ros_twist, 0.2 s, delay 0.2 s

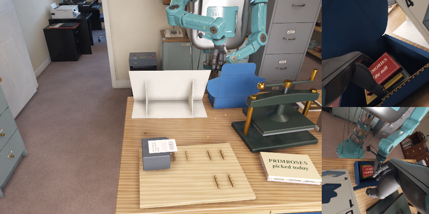R 503 -112 257, 26 -17 -95, -63 71 -30, 38, tips 15 20 124, 21 74 126, 4 74 125. L 447 2 33, 1 0 -100, -100 -1 -1, 87, tips 15 6 125, 21 -96 126, 3 -96 127. Base. Camera 1692 -473 755, -85 4 -53, 5 100 -1

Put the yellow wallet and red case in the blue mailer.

right_twist: {linear: {x: 0.000, y: 0.000, z: 0.000}, angular: {x: 0.00, y: 0.00, z: 0.00}}
right_gripper: {position: 0.038}
right_thumb: {thumb_x: 0.000, thumb_y: 0.000, thumb_z: 0.000}
right_index: {index_x: 0.000, index_y: 0.000, index_z: 0.000}
right_middle: {middle_x: 0.000, middle_y: 0.000, middle_z: 0.000}
left_twist: {linear: {x: 0.003, y: 0.001, z: 0.030}, angular: {x: 0.00, y: 0.00, z: 0.00}}
left_gripper: {position: 0.087}
left_thumb: {thumb_x: 0.000, thumb_y: 0.000, thumb_z: 0.000}
left_index: {index_x: 0.000, index_y: 0.000, index_z: 0.000}
left_middle: {middle_x: 0.000, middle_y: 0.000, middle_z: 0.000}
cmd_vel: {linear: {x: 0.000, y: 0.000}, angular: {z: 0.00}}
